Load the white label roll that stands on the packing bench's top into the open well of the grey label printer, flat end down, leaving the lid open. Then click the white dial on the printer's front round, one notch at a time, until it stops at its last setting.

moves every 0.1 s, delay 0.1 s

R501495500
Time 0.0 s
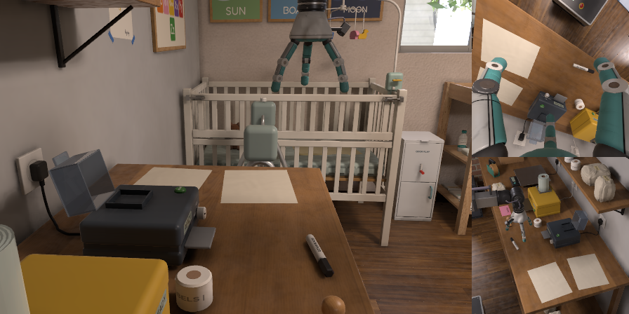C517 R544526464500600500492500400142t500418647i571541647m429541647e573463460

R495494487499501503500t500504500i497498500m503498500
R486494468497502508500t500507500i494497500m506497500
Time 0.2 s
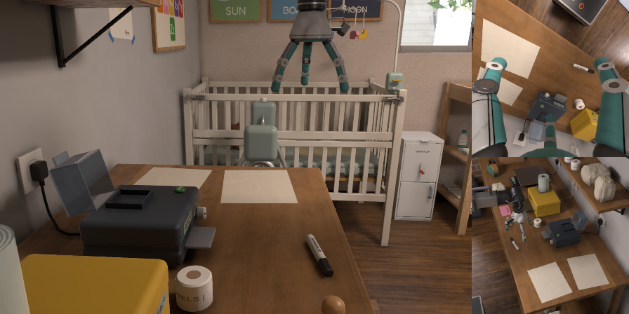C517 R544526463500600500492500400142t500418647i571541647m429541647e573463460

R479493455496502512500t500510500i491495500m509495500
R477491451495503513500t500510500i491495500m509495500
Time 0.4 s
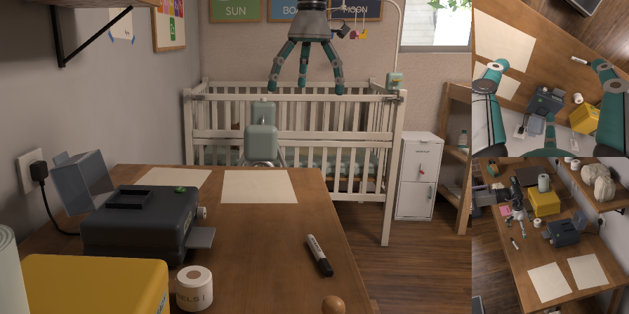C517 R540526455493600497491496401137t500423647i566538647m434538647e573463456

R477490452495503513500t500509500i491495500m509495500
R478489452495503513500t500507500i491495500m509495500
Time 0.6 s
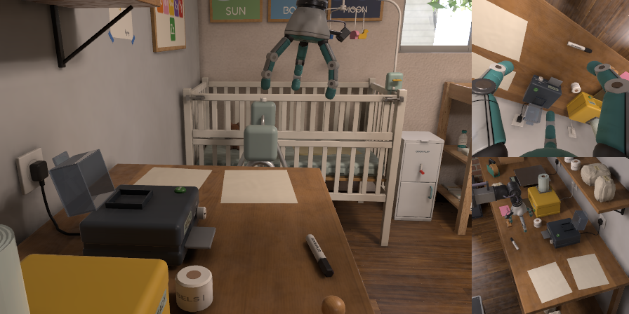C517 R534525442481598493488491401121t500431647i559534647m441534647e574463445

R478487452495503513500t500505500i491495500m509495500
R478486452495502513500t500505500i491495500m509495500
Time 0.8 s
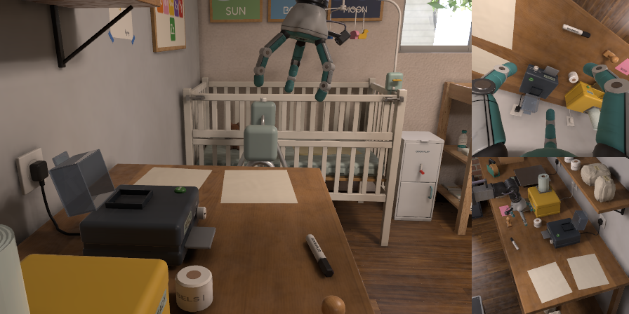C517 R530524434474596491488488402113t500434647i555532647m445532647e574463442

R478485452495502513500t500506500i497498500m503498500
R478484453495503513500t500507500i497498500m503498500
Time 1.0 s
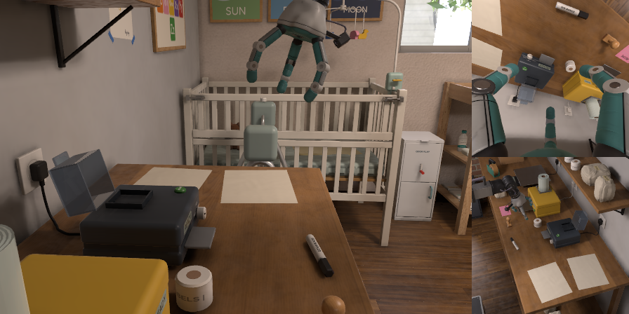C517 R525522424466593488487483402103t500437647i550529647m450529647e575463435

R478482453495503513500i501500500m499500500
R478481453495502513500t500505500i488493499m512493499
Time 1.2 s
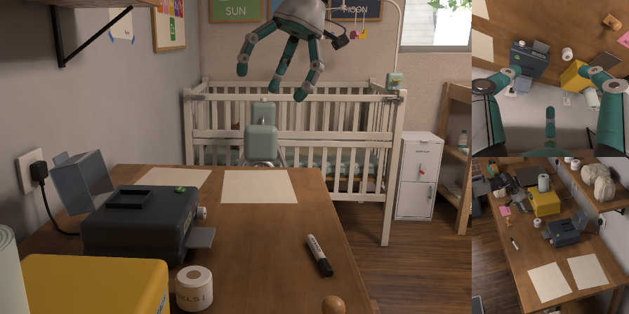C517 R520519414457589486487479403099t500442647i550529647m450529647e575463427

R478480453495502513500t500498500i499500500m501500500
R478480454496503512500t500500499i499499500m501499500
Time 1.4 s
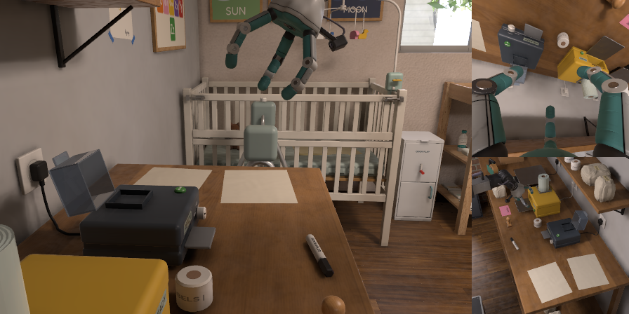C517 R514516404449584484487474404091t500444647i545526647m455526647e575463420

R481481459496503511500t500501500i499500500m501500500
R485482466496502509500t500504500i501500500m499500500
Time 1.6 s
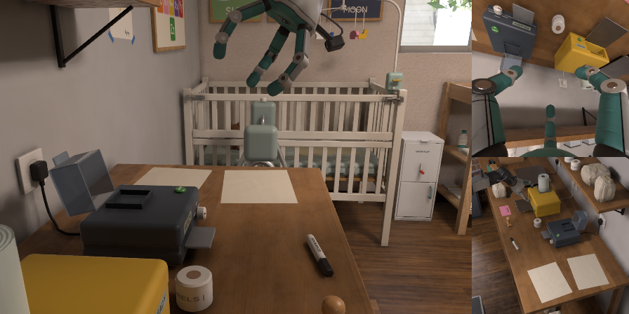C517 R509513394441579483487470405093t500443647i546527647m454527647e574463413

R491486478497501506500
R497491491499500503500
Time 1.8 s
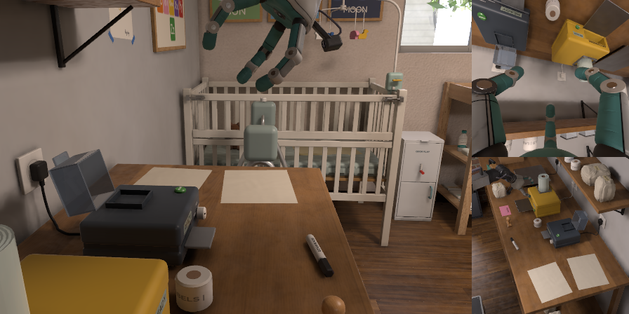C517 R506510387436575481488466407091t500446647i546526647m454526647e573463405

hold
R501494500
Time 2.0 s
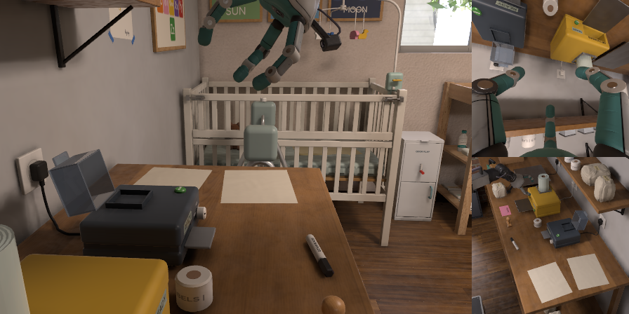C517 R506510386436574481488466406091t500446647i546527647m454527647e573463405

hold
R501496500
R502499500
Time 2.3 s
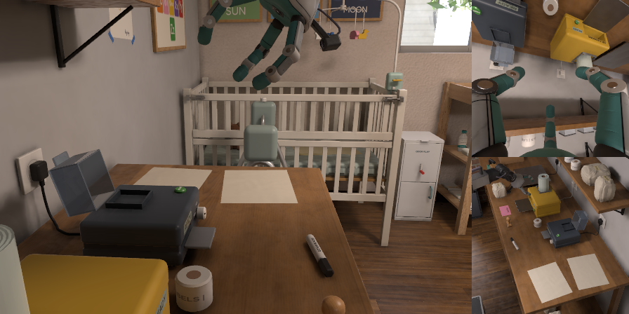C517 R506510386435574481489466407091t500446647i546527647m454527647e573463405

R502503500e483508500
R501508500e483513500
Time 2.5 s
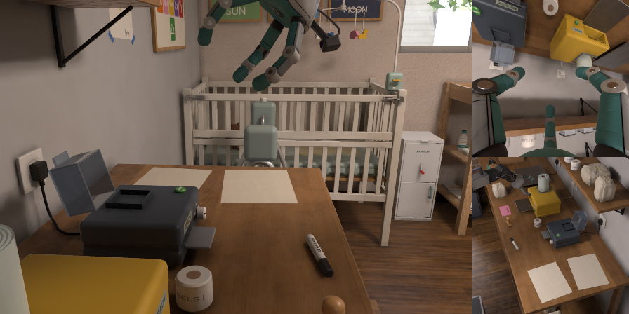C517 R506511387435574481489466407091t500446647i546527647m454527647e573465405

R501512500e483517500
R501515500e483520500
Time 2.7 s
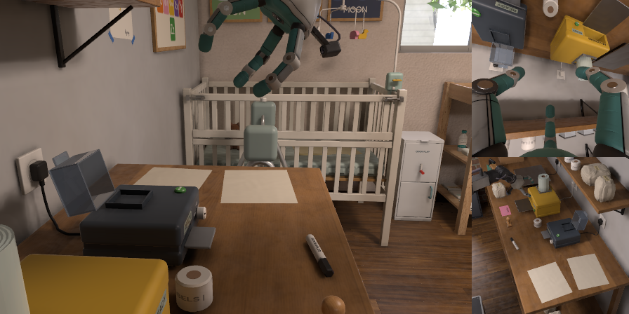C517 R506514387435574481489466406091t500446647i546527647m454527647e573468405

R501519500e482521500
R501522500e480522499
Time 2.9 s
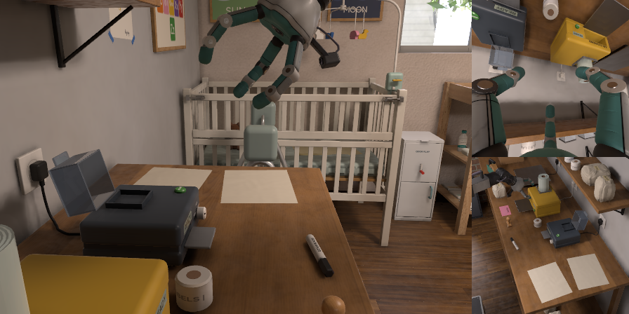C517 R506517387435574481489466407091t500446647i546527647m454527647e573470405

R501524500e480523499
R501523500e481523499
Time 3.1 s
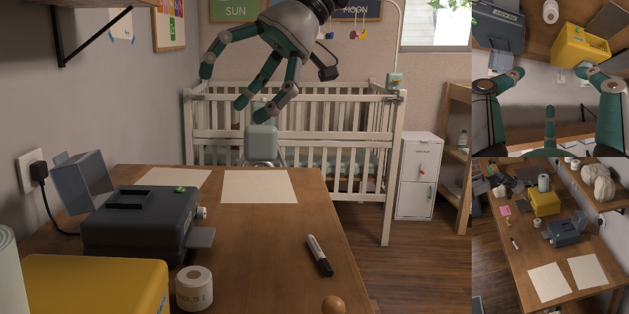C517 R506524387436575481488467406091t500446647i546527647m454527647e573478405

R501521499e483522500
R502521499e483522500
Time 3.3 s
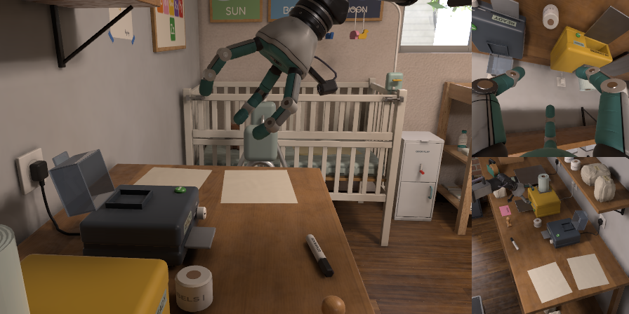C517 R506528387437575482488467406091t500446647i546527647m454527647e572480405

R502521500e484522500
R501521500e483522500
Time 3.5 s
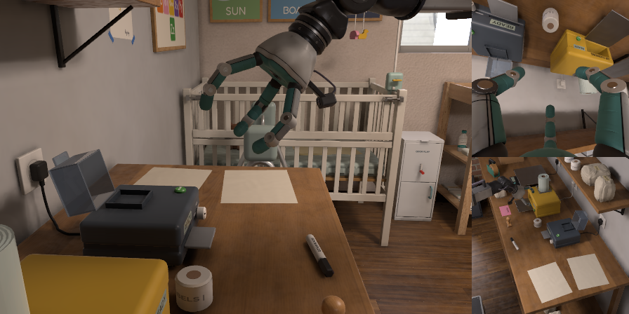C517 R506533386437575482488467406091t500446647i546527647m454527647e572485405

R501521500e483522500
R501521500e483522500
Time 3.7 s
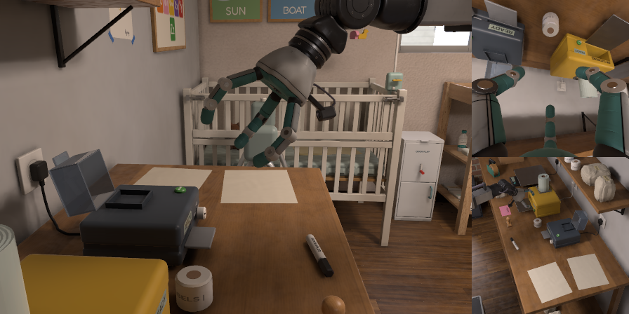C517 R506538387437575482488467406091t500446647i546527647m454527647e572490405

R501521500e484522500
R501521500e483522500
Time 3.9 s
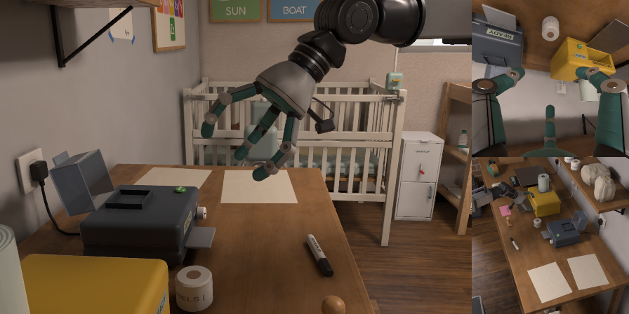C517 R506543387437575482488467406091t500446647i546527647m454527647e572495405

R501521500e484522500
R501521500e484522500
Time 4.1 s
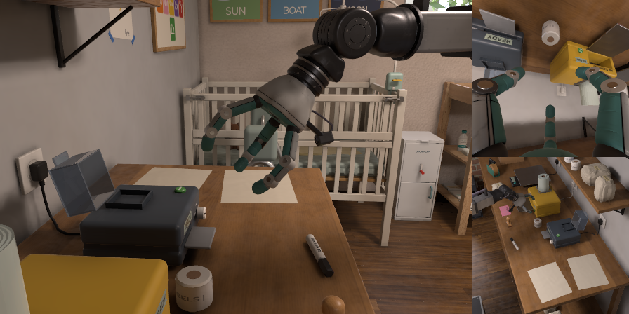C517 R506548387437575482488467406091t500446647i546527647m454527647e572500405

R501521500e484522500
R501521499e484522500
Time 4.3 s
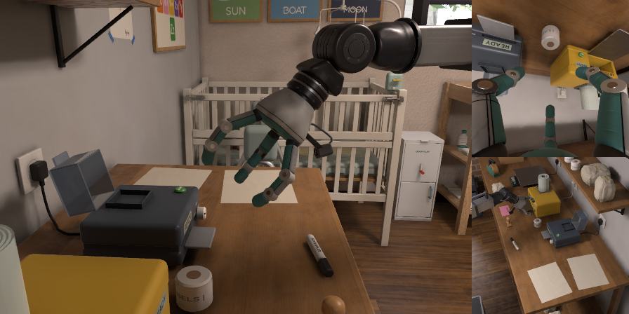C517 R506553387437575482488467406091t500446647i546527647m454527647e572505405

R501521499e485522500
R501522500e484522500
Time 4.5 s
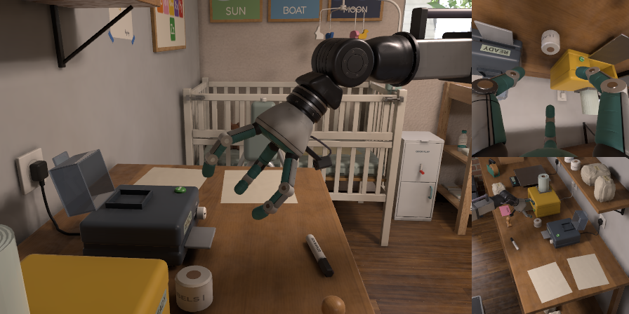C517 R506559386437575482488467406091t500446647i546527647m454527647e572513405

R501521500e485522500
R501521500e485522500
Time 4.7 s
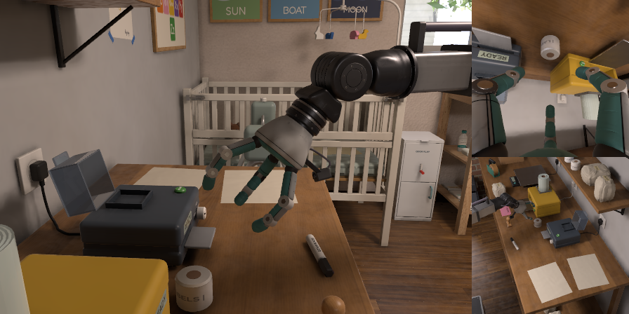C517 R506563386437575482488467406091t500446647i546527647m454527647e572515405

R501521500e486522500
R501521500e485522500
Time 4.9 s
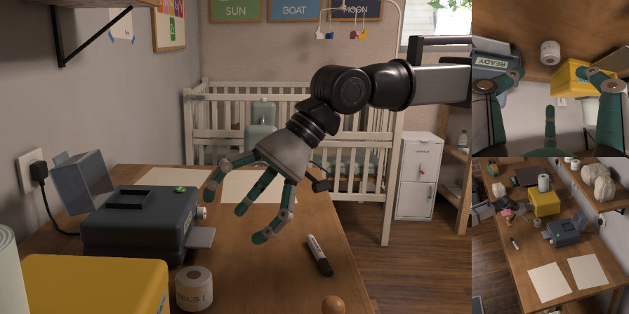C517 R506568386437575482488467406091t500446647i546527647m454527647e572520405

R501521500e486522500
R501521500e486522500
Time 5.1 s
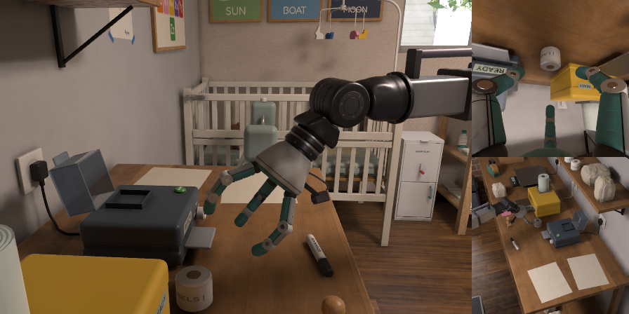C517 R506573387437575482488467406091t500446647i546527647m454527647e572525405

R501520500e486522500
R501518500e487522500
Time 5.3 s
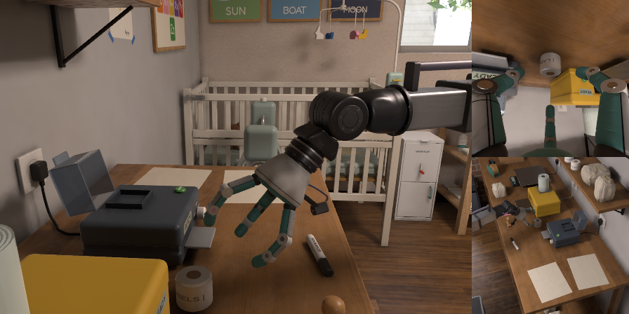C517 R506578387437575482488467406091t500446647i546527647m454527647e572530405

R501515500e489522501
R501510500e488517500
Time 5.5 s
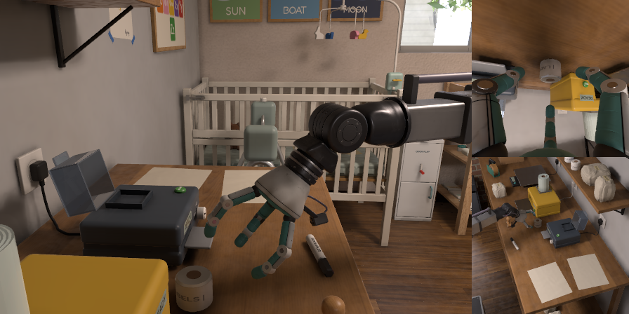C517 R506583387436575481488467406091t500446647i546527647m454527647e572535405

R501504500e487510500
R501499499e487504500
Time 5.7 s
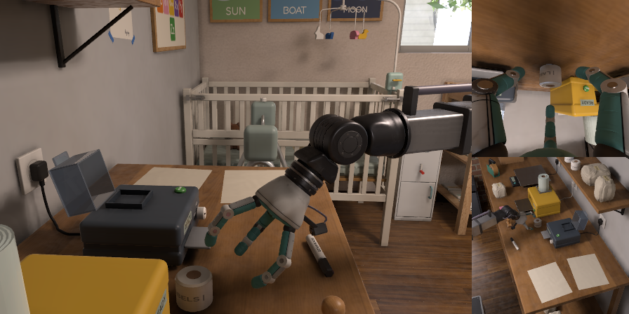C517 R506586387435574481489466406091t500446647i546527647m454527647e572539405

hold
R501495500
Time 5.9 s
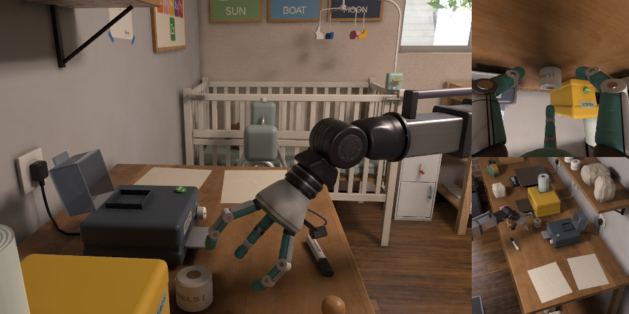C517 R506587387435574481489466407091t500446647i546527647m454527647e572540405

hold
hold
hold
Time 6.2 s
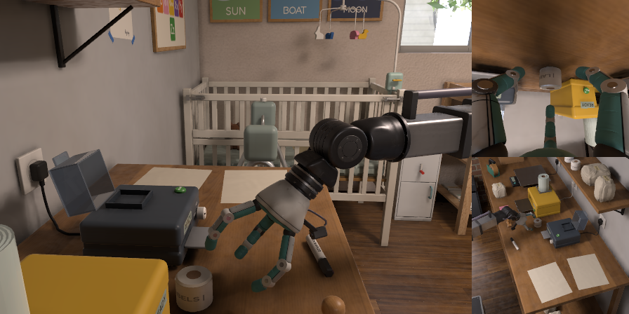C517 R506587387435574481489466407091t500446647i546527647m454527647e572540405

R479499494501500497500
R459503488502500495500t500501500i499500500m501500500
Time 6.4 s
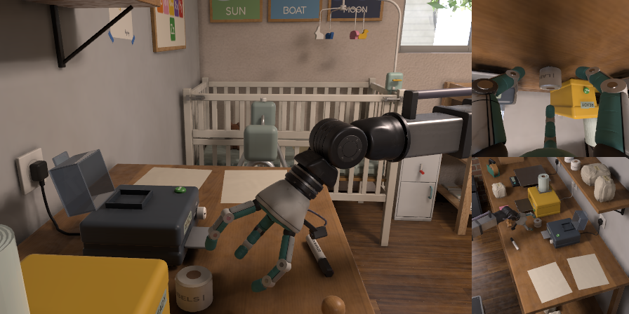C517 R503588386436575482488467406091t500446647i547527647m454527647e569540404

R455506487502500492500t500504500i497498500m503498500
R467505491502500491500t500507499i490494499m510494499
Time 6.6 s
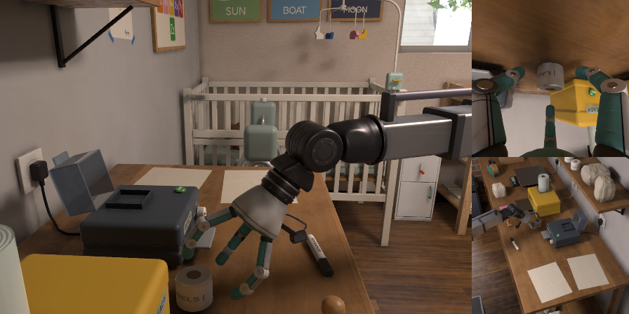C517 R495590383439577483487469406091t500447647i546527647m454527647e562541402

R479503494502500492500t500500499i499500500m501500500
R488501496502500494500t500501500i499499500m501499500
